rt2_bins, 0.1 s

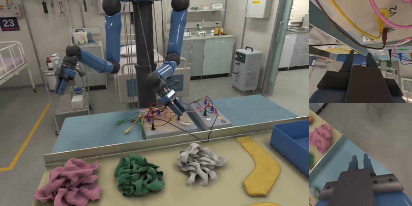R 432 -530 254, 45 -40 -80, -66 -75 0, 21. L 568 73 125, 43 56 -71, -79 61 0, 40. Base. Camera 1483 -239 630, -89 17 -42, 20 98 -3

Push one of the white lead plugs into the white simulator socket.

0 128 128 128 128 128 128 198 127 127 127 135 122 128 146 128 128 128
